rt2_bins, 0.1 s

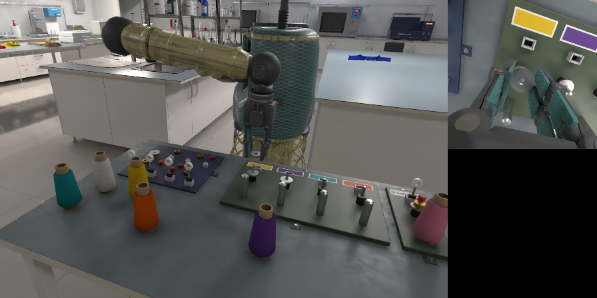R 626 -64 108, 0 0 -100, 21 98 0, 31. Camera 1363 -63 455, -90 -12 -43, -14 99 3

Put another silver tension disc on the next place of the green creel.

0 133 146 130 128 128 128 206
